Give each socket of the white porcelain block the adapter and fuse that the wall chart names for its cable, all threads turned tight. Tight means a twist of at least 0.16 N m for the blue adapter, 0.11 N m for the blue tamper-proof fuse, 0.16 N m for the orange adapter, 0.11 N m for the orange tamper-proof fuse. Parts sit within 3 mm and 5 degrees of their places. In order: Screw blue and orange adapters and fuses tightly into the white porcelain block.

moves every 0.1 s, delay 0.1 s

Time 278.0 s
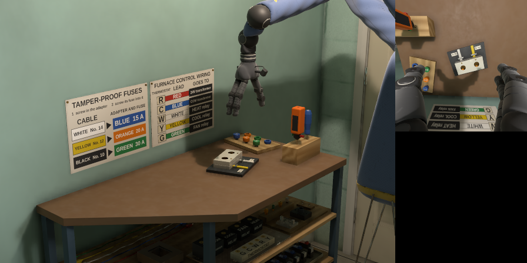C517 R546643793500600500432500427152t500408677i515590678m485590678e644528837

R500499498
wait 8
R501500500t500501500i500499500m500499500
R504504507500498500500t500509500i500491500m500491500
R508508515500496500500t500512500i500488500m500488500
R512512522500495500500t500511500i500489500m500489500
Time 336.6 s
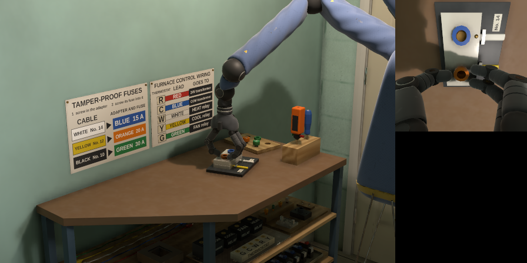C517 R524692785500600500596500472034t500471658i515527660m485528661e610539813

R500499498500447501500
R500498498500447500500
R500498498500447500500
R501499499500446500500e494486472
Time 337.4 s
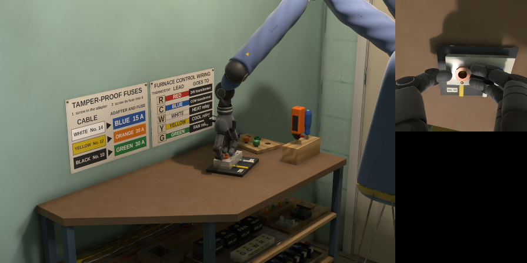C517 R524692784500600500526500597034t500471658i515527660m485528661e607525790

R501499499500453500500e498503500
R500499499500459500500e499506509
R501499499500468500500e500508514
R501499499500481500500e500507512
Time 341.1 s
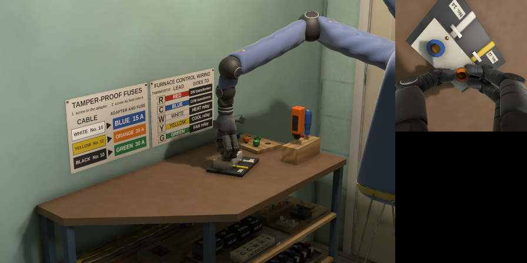C517 R525692786499600500518500402021t500478658i515519660m485522661e614574838

R499500498500549500500e498519504
R499500498500550500500
R499500498500550500500e499515503
R499500498500550500500
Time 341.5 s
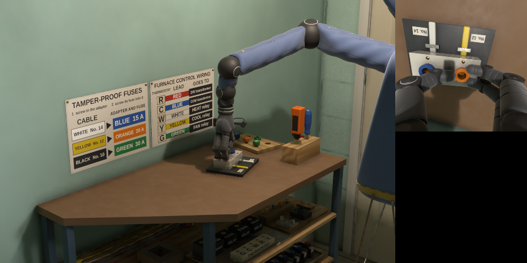C517 R525692785500600500447500415021t500478658i515519660m485522661e614581841

R500500498500547500500e499503500
R500500499500544500500e499481494
R500500499500539500500e498466488
R500500499500532500500e499473490
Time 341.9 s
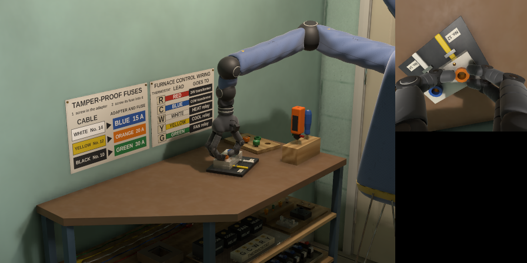C517 R525692785500600500406500467021t500477658i515519660m485522661e614575838

R500500500500526500500
R500500500500521500500e500503501
R500500501500517500500t500512494m500486492
R501500501500513500500e500498499
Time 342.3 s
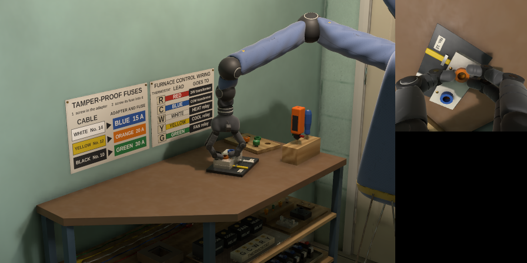C517 R525692784500600500400500501020t500478658i515518660m485523661e614573837

R501500501500509500500
hold
hold
R500499499500500500500
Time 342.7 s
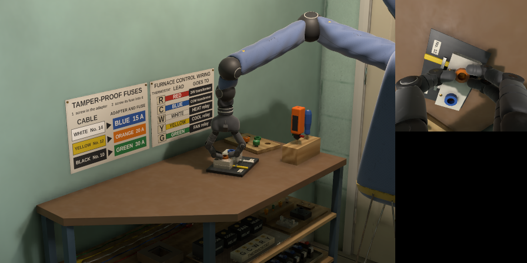C517 R525693784500600500401500510020t500478658i515518660m485523661e614571837

hold
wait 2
R500499498500500500500
hold
hold
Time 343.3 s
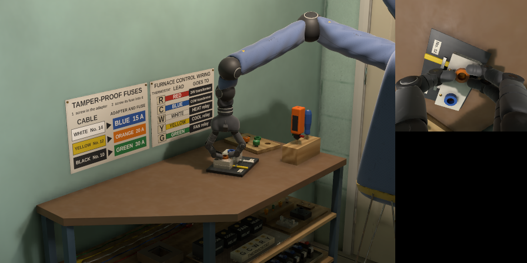C517 R525693784500600500400500510020t500478658i515518660m485523661e614571837

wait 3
Rt500511495m500484492
hold
hold
R500499499t500506498i500494497m500491496
R500499500501499501500t500501500i500499500m500499500
Rt500499500i500502500m500501500
R500498500500501500500t500497500i500503500m500503500
R500495500500502500500t500496500i500504500m500505500
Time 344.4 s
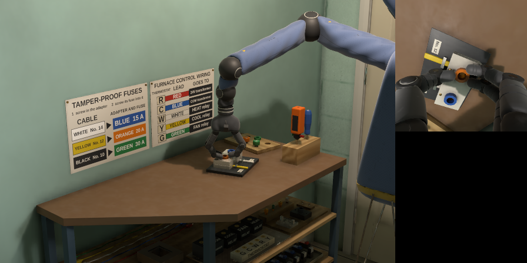C517 R525692784500600500400500509022t500477658i515519661m485524661e614571837

R500491500500503500500t500493500i500510500m500507500
R500481499m500504499e502487497
R500473498i500506499e503471491
R501472497t500499501e504469490
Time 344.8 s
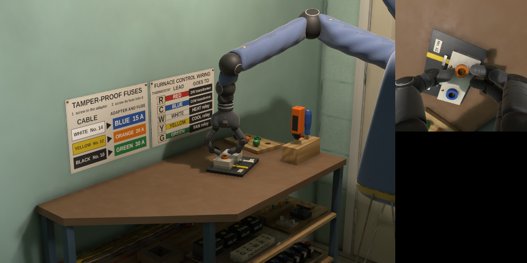C517 R524685785500600500401500512036t500470658i515528660m485529660e615564835

R501478498m500499500
R500487499
hold
hold
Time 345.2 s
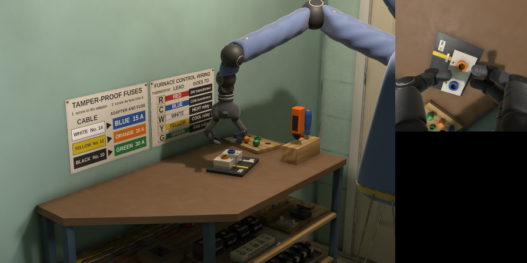C517 R525680785500600500401500512036t500470659i515528660m485528660e616559834

hold
hold
hold
hold
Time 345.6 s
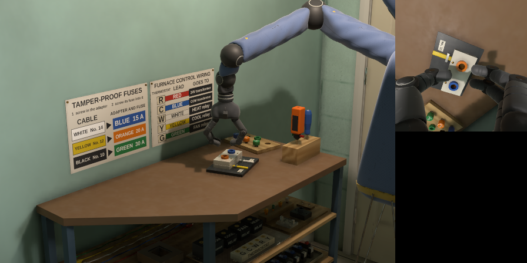C517 R525680784500600500401500512035t500470659i515528660m485528660e616559834

hold
R500499498
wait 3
Rt500497503i500502503m500503503
Rt500486512i500515513m500516513
Rt500464520i500538520m500538520
Rt500451516i500548516m500548516
Rt500456507i500542507m500541506
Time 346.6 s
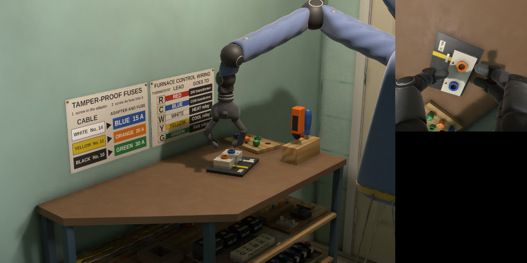C517 R525680784500600500401500512101t500438678i515562679m485562680e616559834

Rt500475500
Rt500485497i500514497m500514497
Rt500493498i500507498
hold
